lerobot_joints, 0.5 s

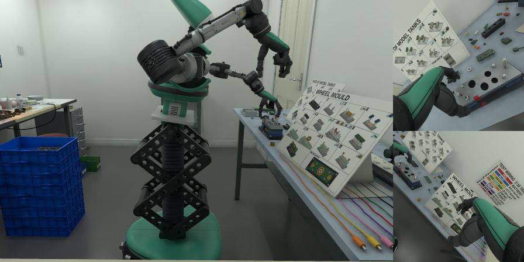R joints 100 111 -53 133 110 -81 13, 331 -344 1125, 1 0 -100, 97 26 1, 68, tips 15 5 124, 23 88 125, 6 88 125, -10 40 66, -21 39 59. L joints 89 53 -91 127 42 -77 80, 476 115 891, 3 0 -100, -100 0 -3, 77, tips 15 -1 124, 23 -93 125, 6 -92 126, -10 -40 66, -21 -39 60. Torso joints 224. Base. Camera 60 -1244 1164, 2 97 -26, 100 -2 2
{"right_j1.pos": 99.7, "right_j2.pos": 110.8, "right_j3.pos": -52.7, "right_j4.pos": 133.1, "right_j5.pos": 109.6, "right_j6.pos": -80.8, "right_j7.pos": 12.5, "right_grip.pos": 71, "right_thumb_x.pos": 15.0, "right_thumb_y.pos": 4.8, "right_thumb_z.pos": 124.5, "right_index_x.pos": 23.4, "right_index_y.pos": 88.0, "right_index_z.pos": 125.5, "right_middle_x.pos": 6.0, "right_middle_y.pos": 88.1, "right_middle_z.pos": 124.9, "right_ring_x.pos": -10.0, "right_ring_y.pos": 40.3, "right_ring_z.pos": 66.0, "right_little_x.pos": -20.9, "right_little_y.pos": 39.1, "right_little_z.pos": 59.3, "left_j1.pos": 88.7, "left_j2.pos": 53.3, "left_j3.pos": -90.6, "left_j4.pos": 127.1, "left_j5.pos": 41.9, "left_j6.pos": -77.5, "left_j7.pos": 79.7, "left_grip.pos": 80, "left_thumb_x.pos": 14.9, "left_thumb_y.pos": -0.7, "left_thumb_z.pos": 124.2, "left_index_x.pos": 23.3, "left_index_y.pos": -92.5, "left_index_z.pos": 125.1, "left_middle_x.pos": 6.0, "left_middle_y.pos": -92.2, "left_middle_z.pos": 125.5, "left_ring_x.pos": -9.7, "left_ring_y.pos": -40.5, "left_ring_z.pos": 66.3, "left_little_x.pos": -21.1, "left_little_y.pos": -38.9, "left_little_z.pos": 59.8, "t1.pos": 223.7, "forward.pos": 0.0, "left.pos": 0.0, "turn_left.pos": 0.0}

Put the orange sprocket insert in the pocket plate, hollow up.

{"right_j1.pos": 99.7, "right_j2.pos": 110.7, "right_j3.pos": -52.6, "right_j4.pos": 133.1, "right_j5.pos": 109.6, "right_j6.pos": -80.8, "right_j7.pos": 12.6, "right_grip.pos": 71, "right_thumb_x.pos": 15.0, "right_thumb_y.pos": 5.0, "right_thumb_z.pos": 124.5, "right_index_x.pos": 23.3, "right_index_y.pos": 87.9, "right_index_z.pos": 125.5, "right_middle_x.pos": 6.0, "right_middle_y.pos": 88.1, "right_middle_z.pos": 124.9, "right_ring_x.pos": -10.0, "right_ring_y.pos": 40.3, "right_ring_z.pos": 66.0, "right_little_x.pos": -20.9, "right_little_y.pos": 38.7, "right_little_z.pos": 59.3, "left_j1.pos": 90.9, "left_j2.pos": 55.4, "left_j3.pos": -87.8, "left_j4.pos": 127.5, "left_j5.pos": 46.5, "left_j6.pos": -78.2, "left_j7.pos": 76.3, "left_grip.pos": 54, "left_thumb_x.pos": 14.9, "left_thumb_y.pos": -14.5, "left_thumb_z.pos": 124.2, "left_index_x.pos": 23.3, "left_index_y.pos": -78.2, "left_index_z.pos": 125.1, "left_middle_x.pos": 6.0, "left_middle_y.pos": -79.5, "left_middle_z.pos": 125.6, "left_ring_x.pos": -9.8, "left_ring_y.pos": -40.5, "left_ring_z.pos": 65.5, "left_little_x.pos": -20.9, "left_little_y.pos": -38.8, "left_little_z.pos": 59.8, "t1.pos": 223.7, "forward.pos": 0.0, "left.pos": 0.0, "turn_left.pos": 0.0}
